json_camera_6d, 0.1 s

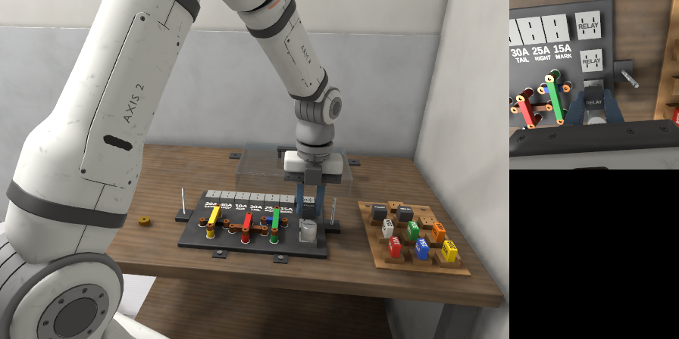R 114 82 757, -1 90 43, 99 6 -10, 27. Base. Camera 458, 1 -90 -43
{"arm": {"position": [0.114, 0.082, 0.757], "rotation": [0.111, -0.427, 0.897, 0.994, 0.057, -0.095], "gripper": 0.027}, "base": [0.000, 0.000, 0.000]}

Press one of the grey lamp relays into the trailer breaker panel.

{"arm": {"position": [0.114, 0.083, 0.757], "rotation": [0.111, -0.427, 0.898, 0.994, 0.057, -0.095], "gripper": 0.000}, "base": [0.000, 0.000, 0.000]}
